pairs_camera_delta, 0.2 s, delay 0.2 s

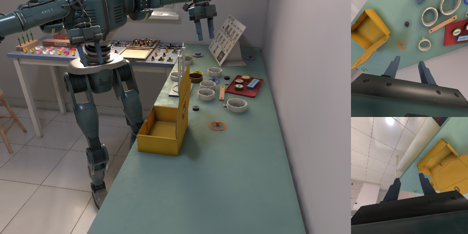R -305 -204 1040, 25 96 15, 82 -29 49, 50. L 129 -337 1181, 18 95 27, 82 -29 49, 50. Base. Camera 1415, 0 -86 -51

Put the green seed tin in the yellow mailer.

R: position x=+0 y=+0 z=+0 rotation rx=+0.1 ry=+0.0 rz=+0.0 | L: position x=+24 y=+12 z=+30 rotation rx=+0.5 ry=-9.6 rz=-3.2 grip=+20 | base forward=+0 left=-1 turn_left=+0.0
